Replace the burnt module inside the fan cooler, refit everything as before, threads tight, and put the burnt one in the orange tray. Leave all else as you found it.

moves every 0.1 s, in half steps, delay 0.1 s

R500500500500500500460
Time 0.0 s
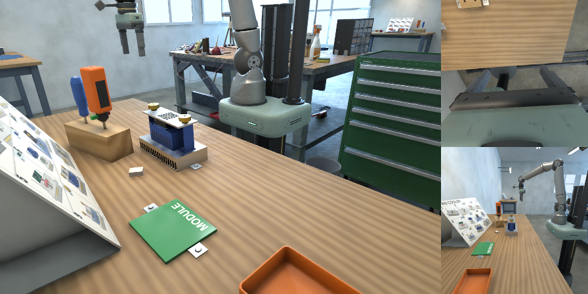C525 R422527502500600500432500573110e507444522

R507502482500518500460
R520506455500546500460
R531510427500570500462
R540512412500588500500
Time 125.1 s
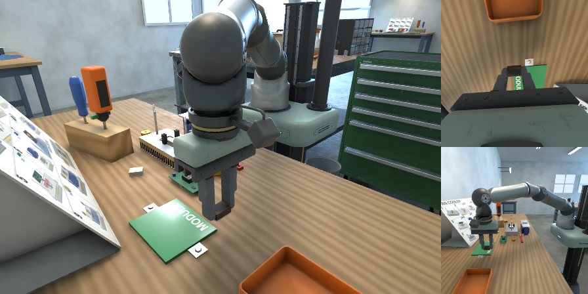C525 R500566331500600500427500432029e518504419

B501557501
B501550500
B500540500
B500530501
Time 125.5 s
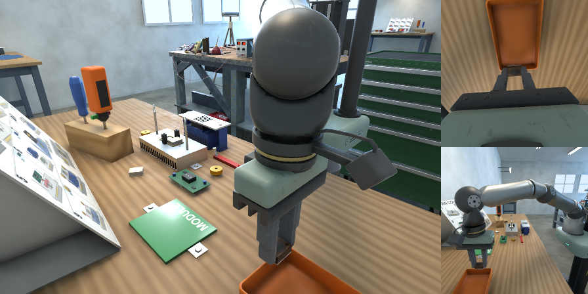C525 R517567312500600500427500432029e535504400

B500518501
B500507500
hold
hold
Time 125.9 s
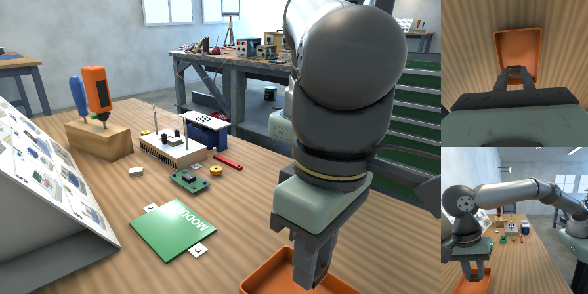C525 R524566305500600500427500432029e542504394

hold
hold
R500502498
R497510488
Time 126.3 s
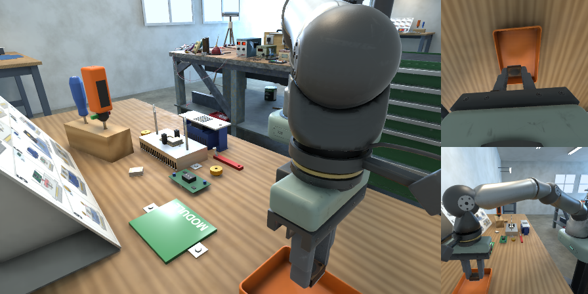C525 R524566305500600500427500432029e541504394

R495516478
R497514484
hold
hold
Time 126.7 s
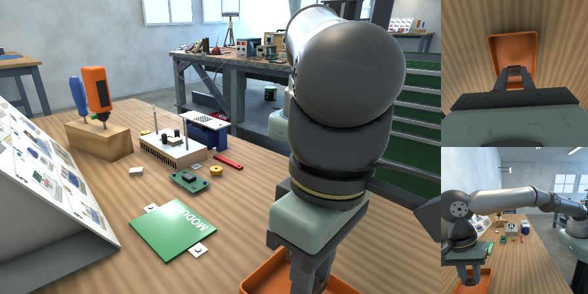C525 R523569302500600500427500432029e543513390

hold
hold
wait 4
R504510502500502500500
R508522502
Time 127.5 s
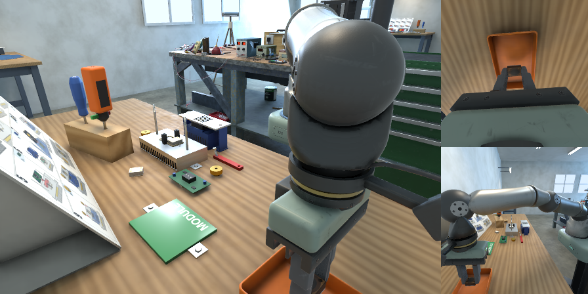C525 R523569302500600500427500432029e543513390

R506526500
R502528498
R500528500
R500526500
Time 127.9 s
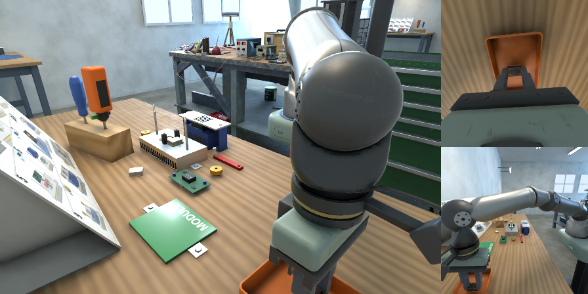C525 R524575302500600500426500433029e542512391

R500514500
hold
hold
hold
R500500500500500500511
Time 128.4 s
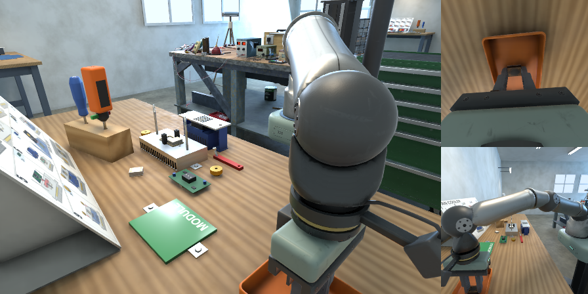C525 R524578302500600500426500433029e542512391

hold
hold
hold
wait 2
R500470500500500500504
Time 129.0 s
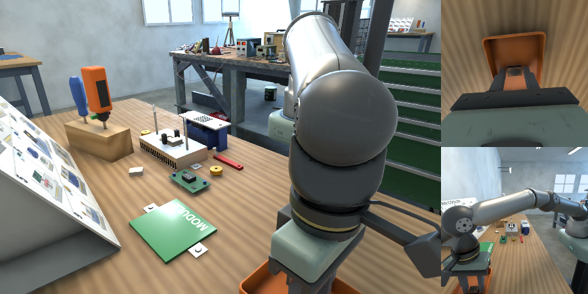C525 R524578302500600500426500433040e542512391

R500442500
R496436506
R487450515500502500500
R471468533500506500500
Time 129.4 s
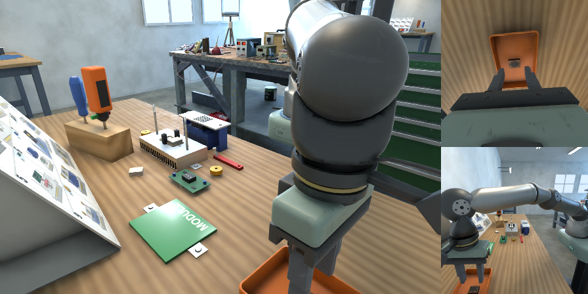C525 R523567303500600500426500433044e543510391

R454486550500510500500
R435500569500514500500
R422504587500518500500
R416506594500518500500
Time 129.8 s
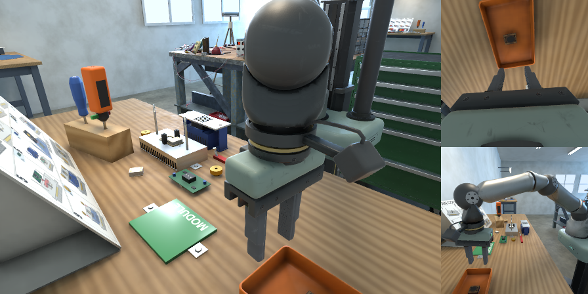C525 R512564316500600500420500440044e535494401

R418506592500518498500
R418506592502518498500
R416506592502518500500
R416506592500518500500
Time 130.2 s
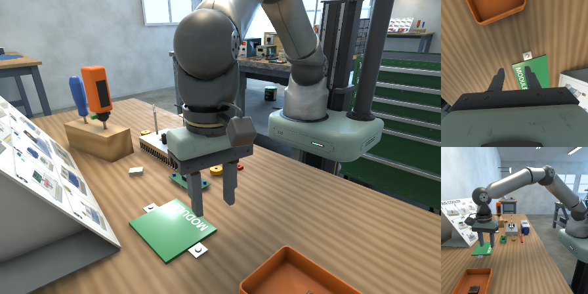C525 R493566337500600500413500451044e526481416

R416506592500518500500
R416508592502518500500
R418508592502518500500
R416506592500518500500
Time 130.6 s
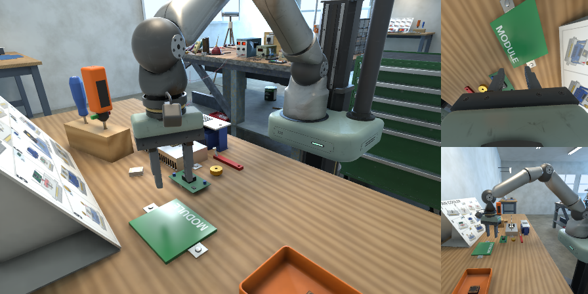C525 R475567358500600500407500464044e520475427

R416504592500518500500
R420506589500518500500
R424508583500516500500
R441506565500512500500
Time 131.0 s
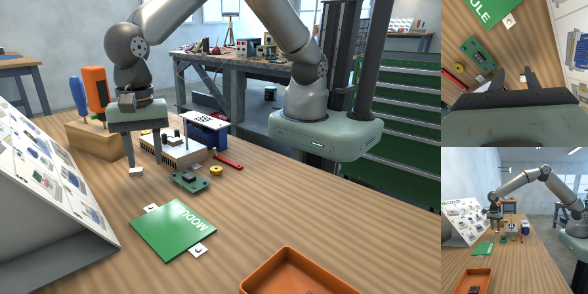C525 R456569378500600500403500478044e513473438

R460504542500508500500
R481500521
hold
hold
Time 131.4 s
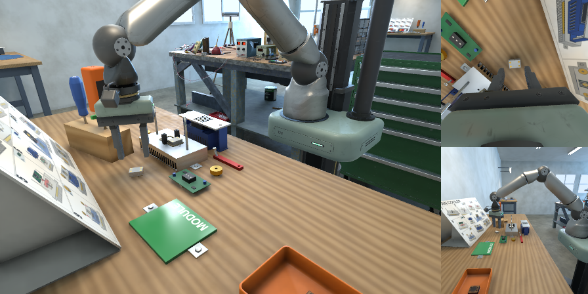C525 R449569387501600499402500483044e510473442

hold
hold
R500524498
R498544496502500502500
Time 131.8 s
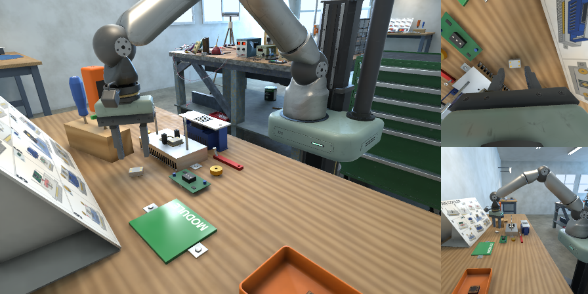C525 R449570386500600499402500482044e510473442

R498546498
R500534500500500500500
R500518502
R500504500
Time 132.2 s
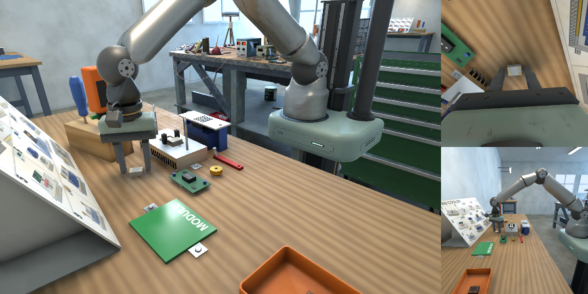C525 R449579386500600500402500482044e507477440

hold
hold
R500500500500500500460
R500500500500500500460
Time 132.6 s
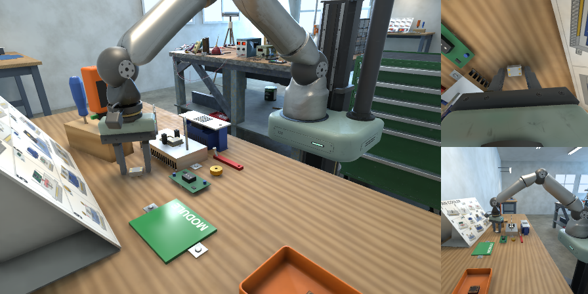C525 R449579386500600500402500482044e507477440

R500500500500500500460
R500500500500500500490
R500500500500500500490
R500500500500500500490
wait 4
R500472502
R502442506500496500500
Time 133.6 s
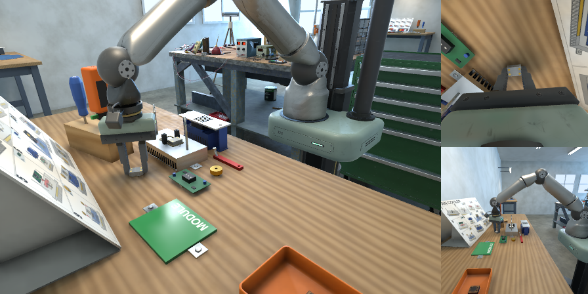C525 R449578386500600500402500482029e507477440

R509432520500488500500
R518440539500478500500
R529448561500464500500
R537456580500456500500
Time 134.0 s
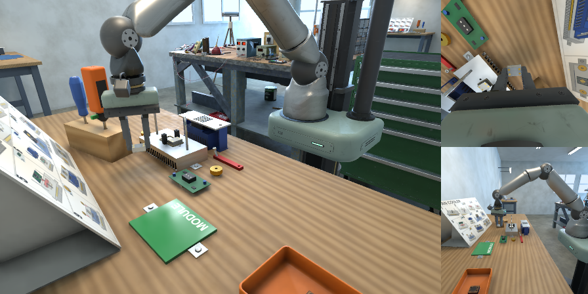C525 R452564392499600500405499470029e512469446

R538464584500454498500
R535472578502456498500
R527488561502466500500
R520504543500476500500
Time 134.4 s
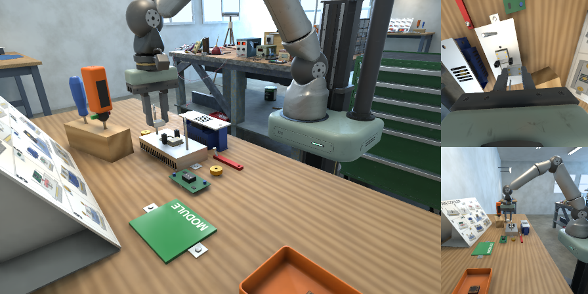C525 R460557410500600500420500440029e521457459

R511520525500486498500
R504528510500494498500
R500520502500498500500
hold
